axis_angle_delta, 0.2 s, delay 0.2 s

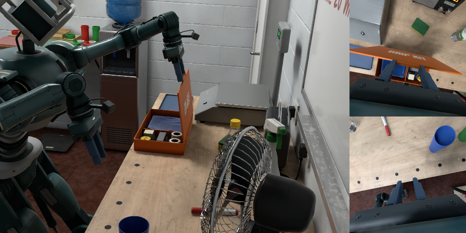R 366 -333 1067, 34 1 -94, 0 -100 0, 28. L 511 239 1136, 28 1 -96, -1 -100 -1, 60. Base. Camera 684 -1337 1612, -11 92 -38, 99 14 4

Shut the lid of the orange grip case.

right position: 0.0 0.0 0.0
left position: -8.6 0.0 -4.0; rotation: 0.08 0.96 -0.27 0.6; gripper: 5.5
base: 0.0 0.0 0.0
